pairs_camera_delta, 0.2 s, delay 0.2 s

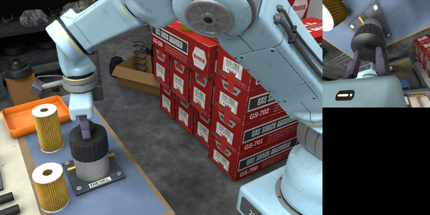R -164 32 707, 1 85 52, -18 -51 84, 35. Base. Camera 524, 0 -85 -52

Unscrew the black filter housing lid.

position x=-13 y=+4 z=-9 rotation rx=-0.7 ry=-44.5 rz=-26.9 grip=-35 | base forward=+0 left=+0 turn_left=+0.0
